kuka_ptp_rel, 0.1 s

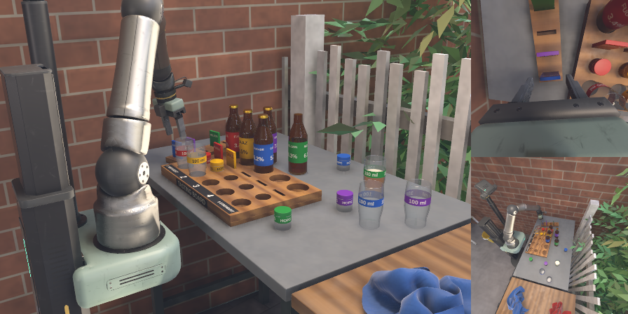R joints -41 23 20 104 -22 48 61, 347 422 105, 20 5 -98, 22 -98 0, 66. Torso joints 413. Base. Camera -235 -1000 522, 47 83 -32, 86 -50 -3

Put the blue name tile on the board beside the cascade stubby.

PTP_REL {A1 -0.53, A2 0.38, A3 -0.46, A4 1.03, A5 -1.12, A6 -1.57, A7 0.74}
